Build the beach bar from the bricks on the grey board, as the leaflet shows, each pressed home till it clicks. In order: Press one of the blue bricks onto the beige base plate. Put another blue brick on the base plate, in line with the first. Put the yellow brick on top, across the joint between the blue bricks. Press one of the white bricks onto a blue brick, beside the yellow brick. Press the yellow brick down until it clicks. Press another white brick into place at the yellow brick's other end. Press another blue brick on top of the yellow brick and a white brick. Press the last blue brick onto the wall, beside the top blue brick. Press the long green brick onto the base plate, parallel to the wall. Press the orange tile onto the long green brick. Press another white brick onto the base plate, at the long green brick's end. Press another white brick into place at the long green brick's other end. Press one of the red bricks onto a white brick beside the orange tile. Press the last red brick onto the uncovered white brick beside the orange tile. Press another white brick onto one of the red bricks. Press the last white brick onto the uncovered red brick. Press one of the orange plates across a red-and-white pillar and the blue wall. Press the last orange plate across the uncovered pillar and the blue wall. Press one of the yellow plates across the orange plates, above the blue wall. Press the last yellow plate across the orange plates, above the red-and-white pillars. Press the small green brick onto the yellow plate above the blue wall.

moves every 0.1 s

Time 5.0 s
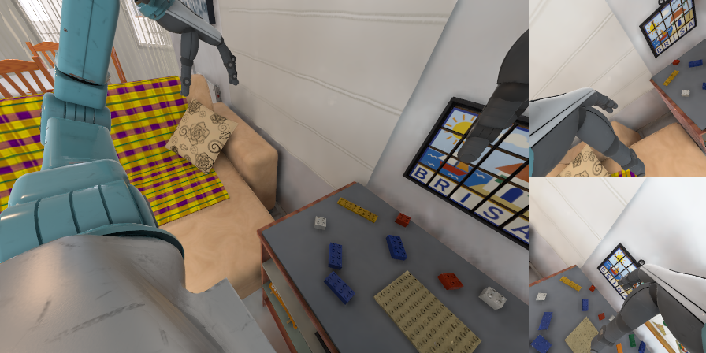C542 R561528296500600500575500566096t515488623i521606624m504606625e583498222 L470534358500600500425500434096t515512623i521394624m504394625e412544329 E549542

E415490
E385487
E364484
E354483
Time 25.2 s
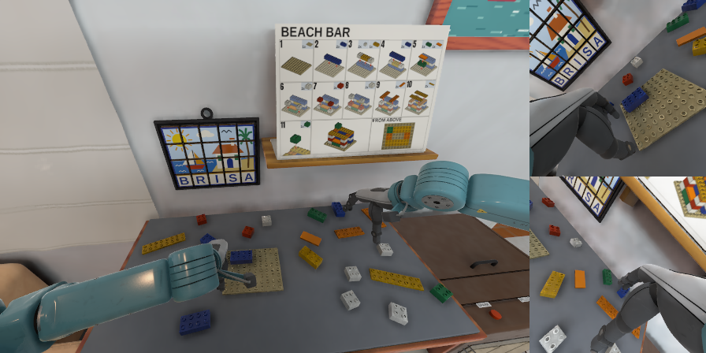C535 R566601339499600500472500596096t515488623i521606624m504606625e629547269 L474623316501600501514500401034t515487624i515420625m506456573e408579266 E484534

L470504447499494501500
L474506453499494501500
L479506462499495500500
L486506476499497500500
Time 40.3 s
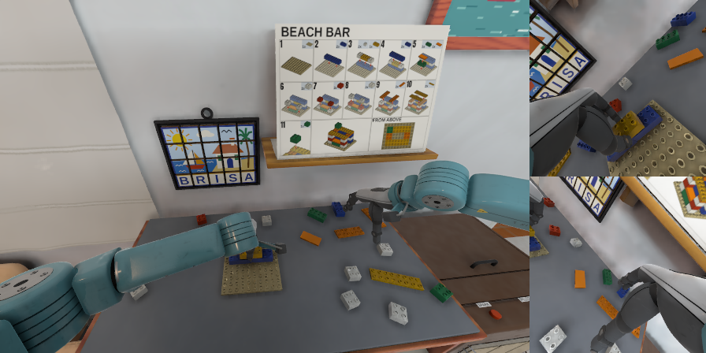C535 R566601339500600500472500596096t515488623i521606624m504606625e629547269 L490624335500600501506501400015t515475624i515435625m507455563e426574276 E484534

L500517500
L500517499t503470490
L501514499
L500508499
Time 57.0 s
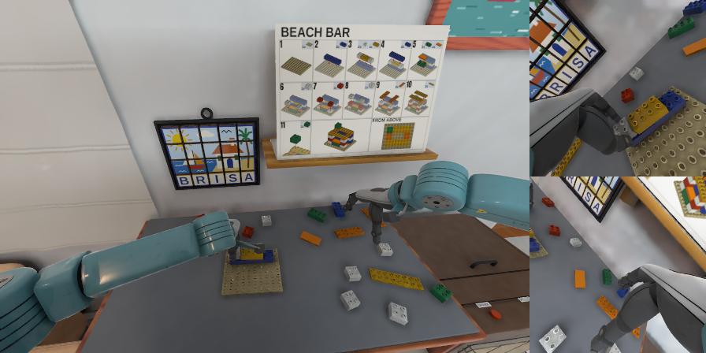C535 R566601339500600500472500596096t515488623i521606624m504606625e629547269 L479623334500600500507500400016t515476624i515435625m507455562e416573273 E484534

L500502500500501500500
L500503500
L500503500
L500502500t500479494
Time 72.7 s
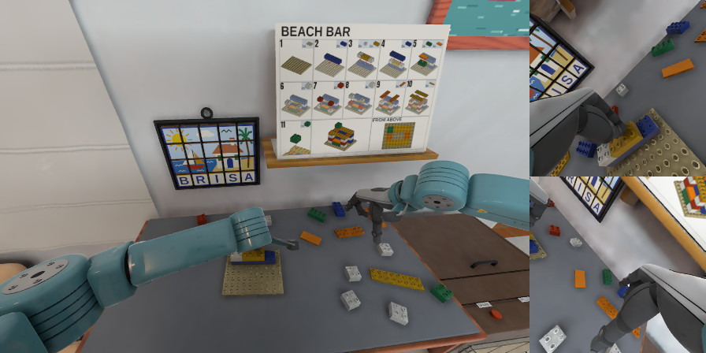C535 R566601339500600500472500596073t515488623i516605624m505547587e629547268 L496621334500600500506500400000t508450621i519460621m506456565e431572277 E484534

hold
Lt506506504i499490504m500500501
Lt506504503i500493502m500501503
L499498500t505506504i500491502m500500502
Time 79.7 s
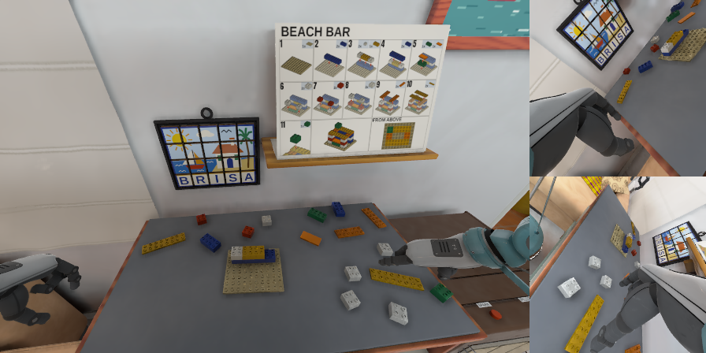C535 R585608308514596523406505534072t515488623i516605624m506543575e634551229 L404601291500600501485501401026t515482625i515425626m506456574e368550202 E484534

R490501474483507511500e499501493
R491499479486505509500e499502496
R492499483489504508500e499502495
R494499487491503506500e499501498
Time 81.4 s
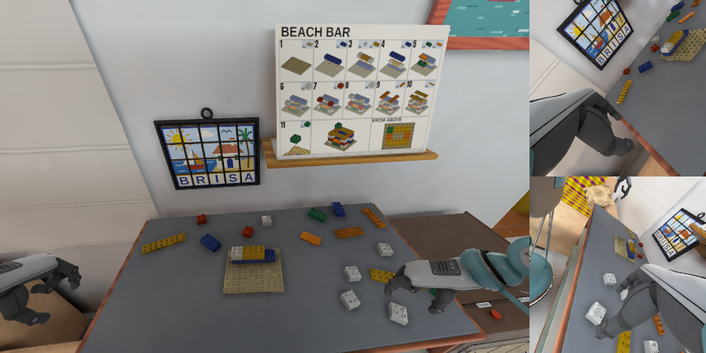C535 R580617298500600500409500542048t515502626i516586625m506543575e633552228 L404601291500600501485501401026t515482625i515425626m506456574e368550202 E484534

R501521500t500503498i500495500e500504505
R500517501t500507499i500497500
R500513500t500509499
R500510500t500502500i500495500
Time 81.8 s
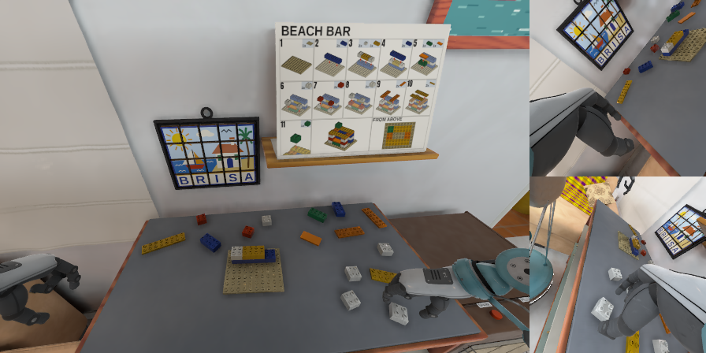C535 R580624297500600500409500542037t515510624i516580625m506543575e634552230 L404601291500600501485501401026t515482625i515425626m506456574e368550202 E484534

Rt500511500i500486499m500500497
R500502500t500503500i499500500m500500499
Rt500509499i500495499m500500499
Rt500499500i500508500m500500502
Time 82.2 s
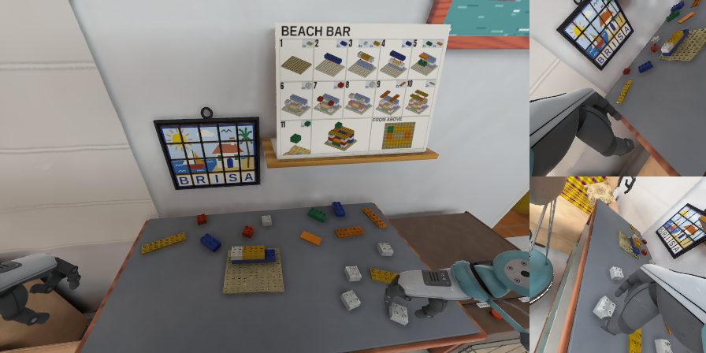C535 R580625298500600501409500542028t515516624i515574625m506543573e634552231 L404601291500600501485501401026t515482625i515425626m506456574e368550202 E484534

Rt500498500i500505500
R500502500t500503500i500497500m500500501
R500506500t500505500i500495500
R500509500i500495500
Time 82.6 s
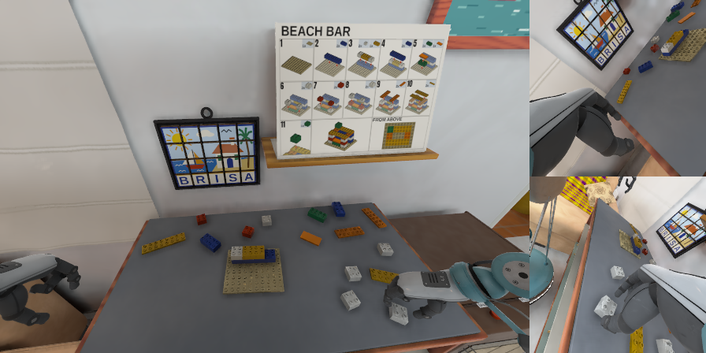C535 R580627297500600500409500542025t515519624i515574625m506543574e634552231 L404601291500600501485501401026t515482625i515425626m506456574e368550202 E484534

R500510500t500505500i500496500
R500509500t500504500i500496500
R500507500t500504500
R499504500t500504500i500496500
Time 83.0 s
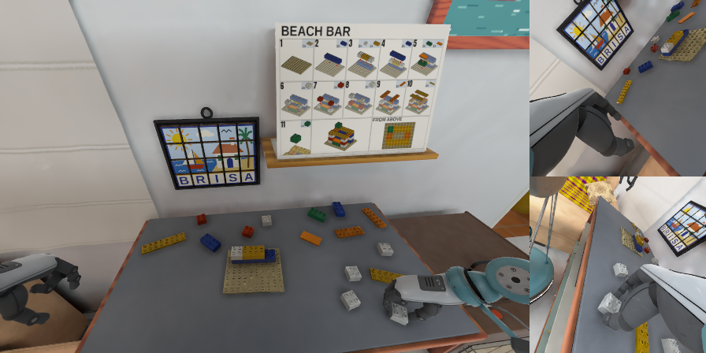C535 R580630298500600500409500542019t516523624i516570625m506543574e634553233 L404601291500600501485501401026t515482625i515425626m506456574e368550202 E484534

Rt500504500i500496500
R500500500t500504500
Rt500503499
Rt500510498i501490498m500500498
Rt501517495i502482495m500500497
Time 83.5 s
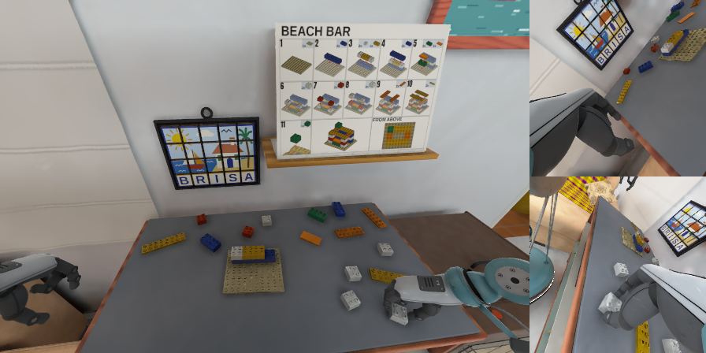C535 R580631298500600500409500542016t516525624i515568625m506543574e634553233 L404601291500600501485501401026t515482625i515425626m506456574e368550202 E484534

R499498501t501519495i502480494m500500497
R498495503500501500500t502521494i503479493m500500497
R492490510500503500500m500500497
R484485521500506500500m500500497e502500518
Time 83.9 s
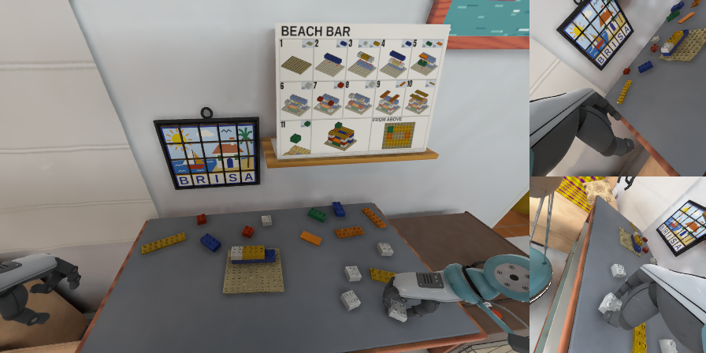C535 R578628299500600500410499543014t515526624i515567625m506543570e634552235 L404601291500600501485501401026t515482625i515425626m506456574e368550202 E484534

R474482533500510500500m500500497e501499535
R465483543500514500500e497496552
R458487547500517500500m500500497e493493563
R454491548500519500500
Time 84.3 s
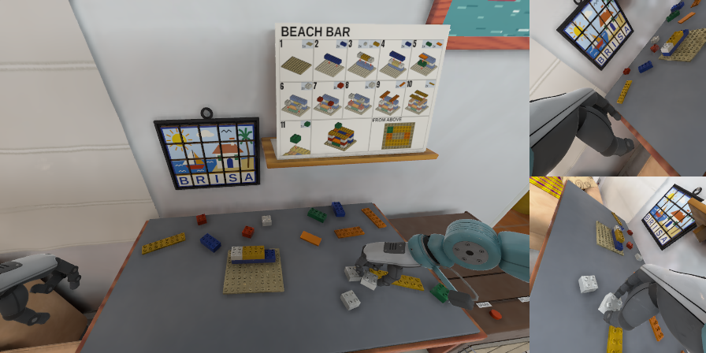C535 R567623313500600500417500556014t515526624i516567625m506543567e633551254 L404601291500600501485501401026t515482625i515425626m506456574e368550202 E484534

R451494546500520500500m500500497
R448494543501522500500
R444494537501524500500
R440494531501526501500m500501499e449492567
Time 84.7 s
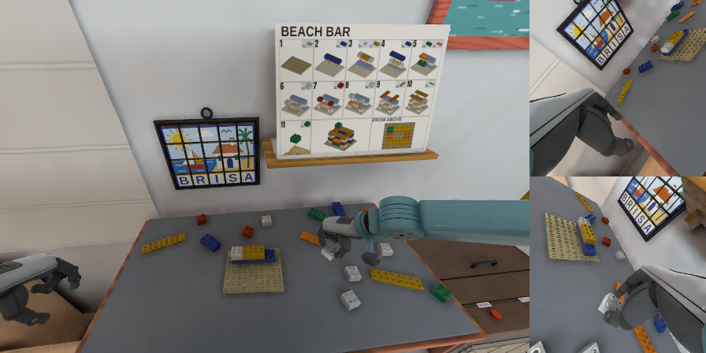C535 R547620331501600500437501578014t515526624i516567625m506543564e620547285 L404601291500600500485500401026t515482625i515425626m506456574e368550202 E484534

R437494521501528501500
R436493510501529500500
R439496499501528500500e428503546
R446500491501526500500
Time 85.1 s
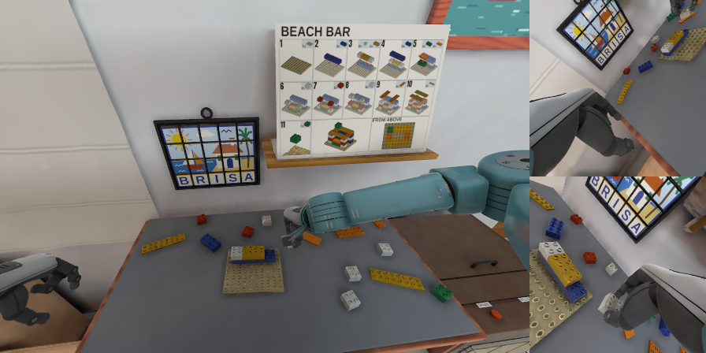C535 R518617338500600500476500597014t515526624i516567625m506544563e593546308 L404601291500600500485500401026t515482625i515425626m506456574e368550202 E484534

R460506489500520501500
R476512491500512501500
R489514495500506500500
R496511498
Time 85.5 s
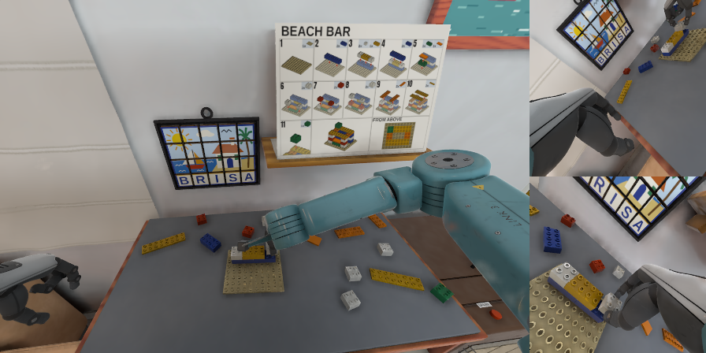C535 R506621335500600500497500600014t515526624i516567625m506544563e577551314 L404601291500600501485501401026t515482625i515425626m506456574e368550202 E484534

R499507499
hold
hold
hold
R499501500
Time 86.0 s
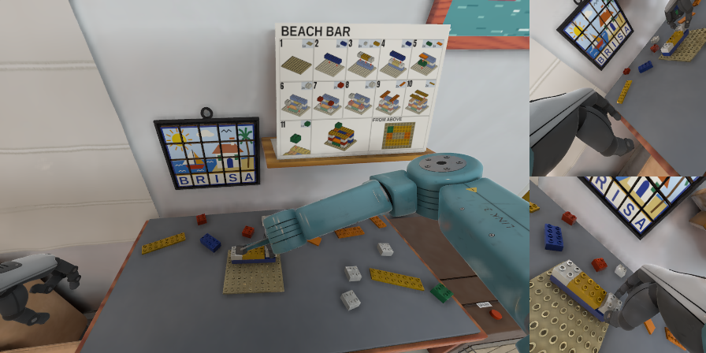C535 R505623335500600500497500600014t515526624i516567625m506544563e576552314 L404601291500600501485501401026t515482625i515425626m506456574e368550202 E484534

R498502499
hold
R500501500
R500502500
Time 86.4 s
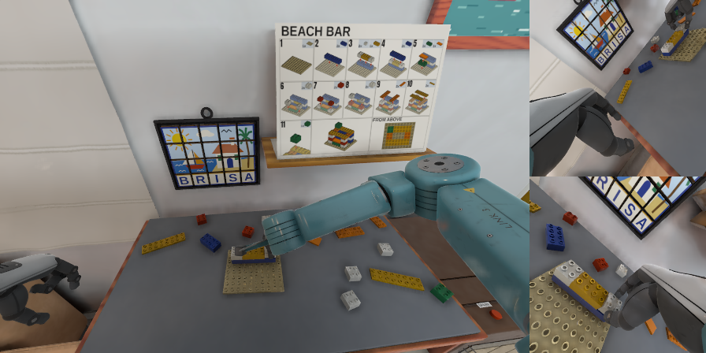C535 R505623334500600500497500600014t515526624i516567625m506544563e576552314 L404601291500600501485501401026t515482625i515425626m506456574e368550202 E484534

R500503500
hold
hold
R500505500t503525492i503477492m500501499
R500509500i503476492
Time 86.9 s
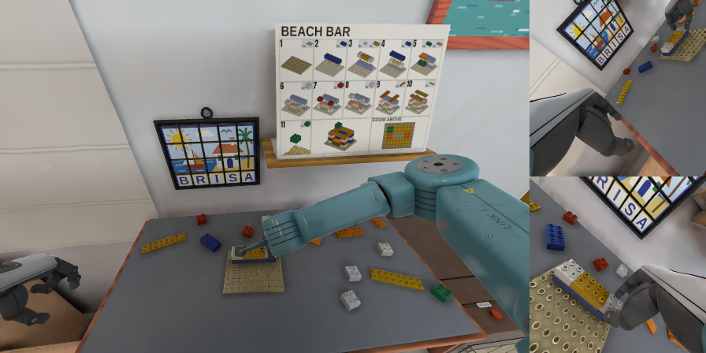C535 R505624335500600500497500600015t515526624i516567625m506545563e575553314 L404601291500600501485501401026t515482625i515425626m506456574e368550202 E484534

R501511500i503476491
R501512500
R501511500t504526492
R501510500t503526492
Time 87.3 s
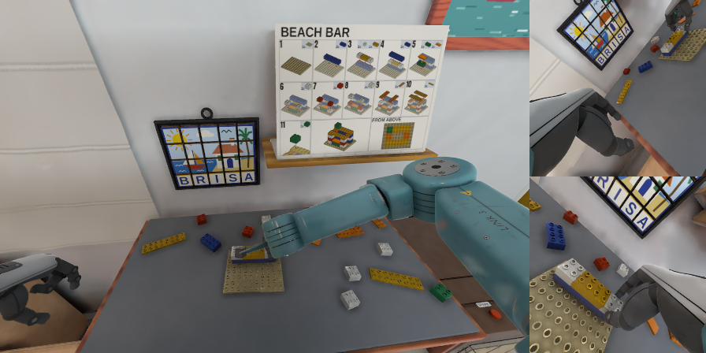C535 R505625335500600501497499600015t515526624i515566625m506545562e575554315 L404601291500600501485501401026t515482625i515425626m506456574e368550202 E484534

R501506500
R501503500e499497500
R501503500
hold
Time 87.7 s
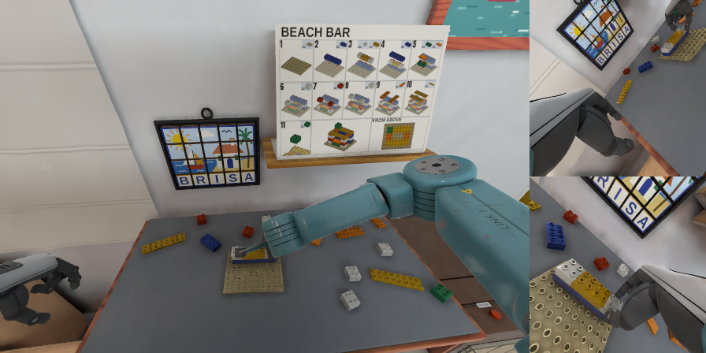C535 R505625335500600500497500600015t515526624i515566625m506545562e575553314 L404601291500600501485501401026t515482625i515425626m506456574e368550202 E484534

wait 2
R501503499t501514497i502488497
R501502499t500501500i500499500
R501501500t500499500i500501500
R501500500t500498500i500501500
R501498500t500498500i500501500
R501494500t500497500i500502500
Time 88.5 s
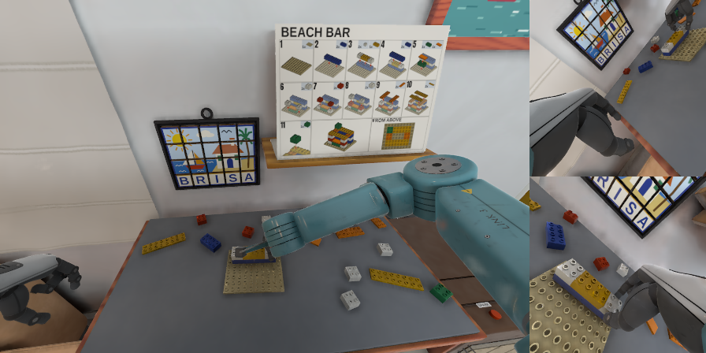C535 R505625335500600500497500600019t515523624i515568625m506545562e575553314 L404601291500600501485501401026t515482625i515425626m506456574e368550202 E484534

R504487500500499500500t500494500i500506500m500499504
R509482500500498500500t500496500m500498507
R521479501500497500500m500499508
R534479503500496500500m500499507
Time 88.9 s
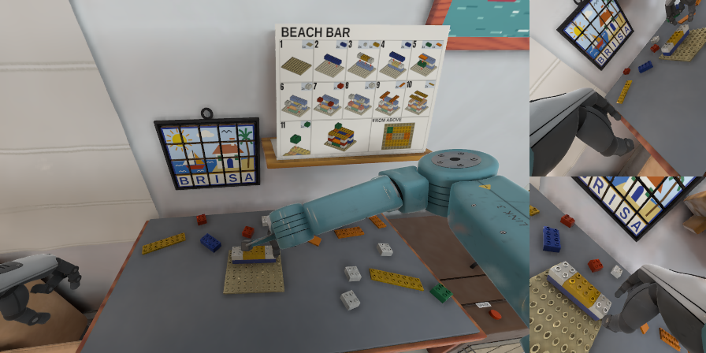C535 R509618335500600500494500600025t514519624i515574625m506543568e581549313 L404601291500600501485501401026t515482625i515425626m506456574e368550202 E484534

R547479504500495500500t501500500m500500505e554485478
R555481504500494500500e560485469
R559481504500494500500m500500502e561489460
R559482504500493500500e560494452
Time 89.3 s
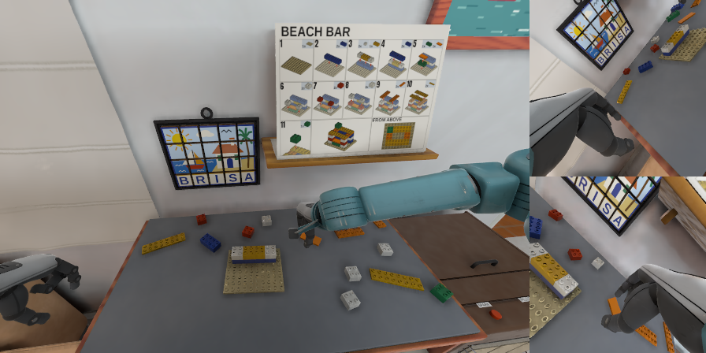C535 R528610336500600501487499599025t515519624i515575625m506543573e605543300 L404601291500600501485501401026t515482625i515425626m506456574e368550202 E484534

R560483504500493500500
R560485504499494500500
R555487504499494500500
R549490504500494499500
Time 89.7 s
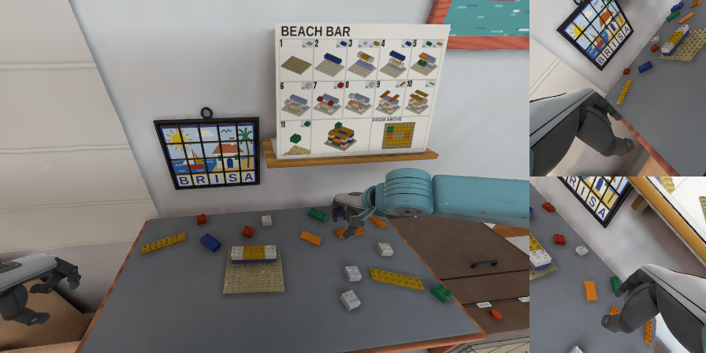C535 R552603338499600500478500598025t515519624i515575625m506543574e625545278 L404601291500600501485501401026t515482625i515425626m506456574e368550202 E484534

R537494503500496499500
R524497502500497499500
R512499501
hold
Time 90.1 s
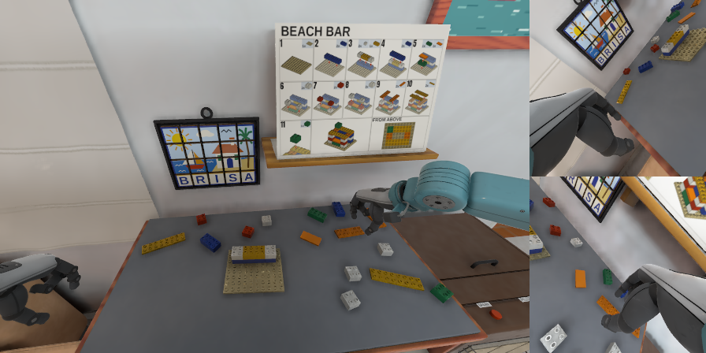C535 R566601339500600500472500596025t515519624i515575625m506543574e629547268 L404601291500600501485501401026t515482625i515425626m506456574e368550202 E484534

hold
hold
L500500501
L502501504500501500500
L504502511500502499500
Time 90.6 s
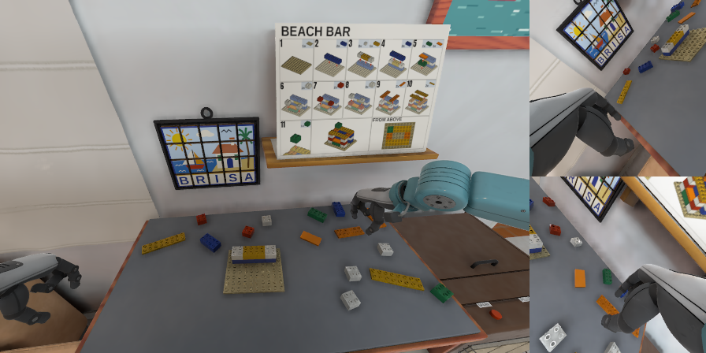C535 R566601339500600500472500596025t515519624i515575625m506543574e629547268 L404601292500600501485501401026t515482625i515425626m506456574e368550202 E484534

L507504519500504498500
L511505526500505498500e500504528
L515506533500506498500
L520506539500507498500
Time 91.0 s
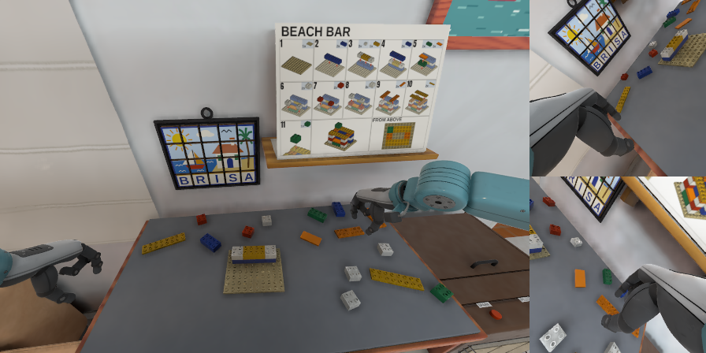C535 R566601339500600500472500596025t515519624i515575625m506543574e629547268 L408603302503600500478501402026t515482625i515425626m506456574e368552214 E484534

L526508542499509498500
L531508545500510499500e514508553
L536507546500510499500e519505555
L540506546500510500500e524504554
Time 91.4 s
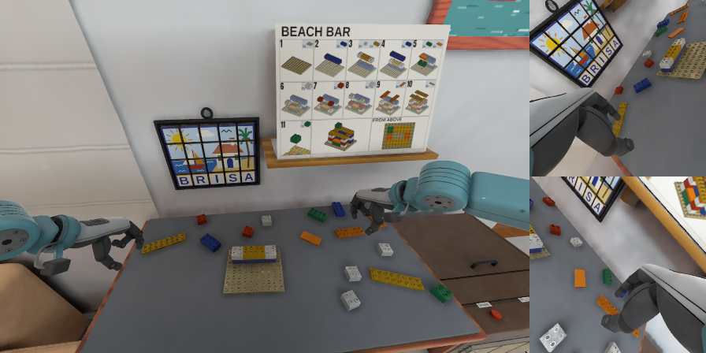C535 R566601339500600500472500596025t515519624i515575625m506543574e629547268 L421606321505600498465500406026t515482625i515425626m506456574e374556236 E484534

L544505543501510500500e528503552
L545504540501510501500e531501548
L545503535501509501500e533499544
L543501531501509502500e533497538
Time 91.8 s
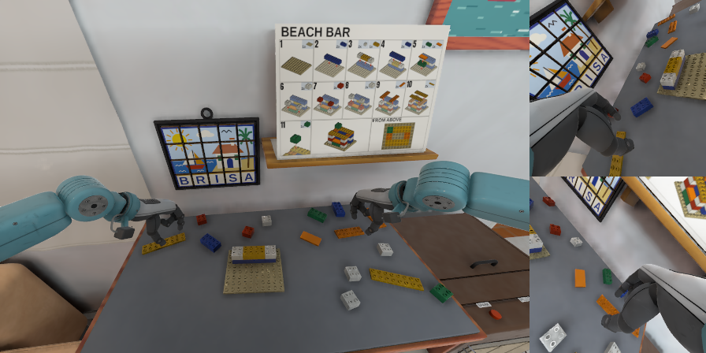C535 R566601339500600500472500596025t515519624i515575625m506543574e629547268 L439608337504600498452500412026t515482625i515425626m506456574e387557257 E484534

L540501525502508502500e531497532
L535500520502507502500e528496526
L528500515502505502500
L520499510501503501500
